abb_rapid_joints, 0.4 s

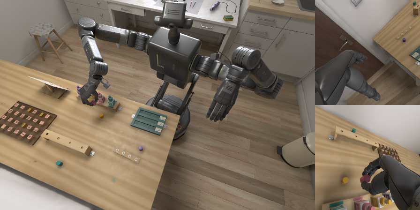R joints 130 52 -116 114 69 -75 85, 531 -253 132, 1 0 -100, 94 -35 1, 15, tips 14 30 125, 24 59 126, 6 61 125, -10 40 60, -21 40 54. L joints 153 79 -90 118 101 -104 40, 350 352 335, 0 0 -100, -100 0 0, 96, tips 15 12 123, 21 -106 124, 4 -106 125, -13 -107 122, -28 -104 102. Torso joints 190. Base. Camera 797 314 901, -48 -26 -84, -50 86 2
T_ROB_R: MoveAbsJ [129.6,52.1,-116.4,114.0,68.6,-75.2,84.9], vmax, fine, tool0;
T_ROB_R: g_MoveTo 14.6;
T_ROB_R: Set_thumb [14.3,30.0,124.6];
T_ROB_R: Set_index [24.2,58.7,125.9];
T_ROB_R: Set_middle [6.1,60.6,124.5];
T_ROB_R: Set_ring [-9.8,39.9,59.6];
T_ROB_R: Set_little [-21.3,39.7,54.0];
T_ROB_L: MoveAbsJ [153.5,79.1,-89.9,118.0,101.4,-103.6,40.4], vmax, fine, tool0;
T_ROB_L: g_MoveTo 96.0;
T_ROB_L: Set_thumb [15.1,12.0,123.1];
T_ROB_L: Set_index [21.1,-105.7,124.2];
T_ROB_L: Set_middle [4.0,-106.2,125.3];
T_ROB_L: Set_ring [-12.5,-106.9,121.5];
T_ROB_L: Set_little [-28.1,-104.4,102.2];
Set_torso [189.9];
Set_base [0.0,0.0,0.0];

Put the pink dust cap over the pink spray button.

T_ROB_R: MoveAbsJ [135.5,67.5,-114.1,126.8,72.1,-77.0,71.5], vmax, fine, tool0;
T_ROB_R: g_MoveTo 0.3;
T_ROB_R: Set_thumb [16.4,45.6,120.4];
T_ROB_R: Set_index [22.1,48.7,122.2];
T_ROB_R: Set_middle [5.9,55.5,122.6];
T_ROB_R: Set_ring [-9.8,41.3,57.0];
T_ROB_R: Set_little [-21.5,41.4,51.0];
T_ROB_L: MoveAbsJ [153.4,79.1,-90.0,118.0,101.3,-103.6,40.4], vmax, fine, tool0;
